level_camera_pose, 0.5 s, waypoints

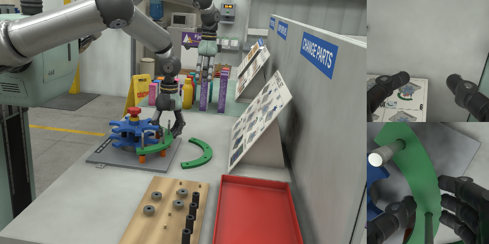R -30 436 1102, 1 100 -2, 95 -1 30, 23, tips 0 -21 144, 23 18 146, 0 20 146, -23 18 146. L 107 281 1348, 0 100 -1, 16 1 99, 41, tips 0 30 145, 23 -102 129, 0 -28 146, -23 -100 131. Base. Camera 495, 2 34 94, 100 -6 0
R492609525501600498595499530023t500500500i500500500m500500500r500500500 L527570587500600499516501599041t500500500i500500500m500500500r500500500 B500500500

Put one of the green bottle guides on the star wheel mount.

R493611525501600498595499530014t500502500i500499500m500499500r500499500 Li500501500r500497497
